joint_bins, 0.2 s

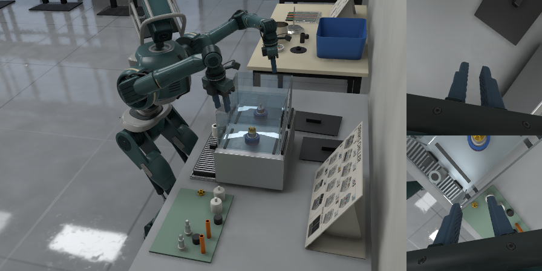R joints 128 46 -103 78 -61 102 -41, 488 -265 363, 5 16 -99, 97 -23 1, 38. L joints 123 66 -106 109 -80 95 -109, 431 328 243, 13 4 -99, 49 -87 3, 18. Torso joints 264. Base. Camera 1195 -1468 1158, -46 70 -55, 85 51 -7

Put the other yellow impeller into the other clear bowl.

121 147 131 141 124 132 88 87 128 128 128 128 128 128 128 41 128 128 128 128
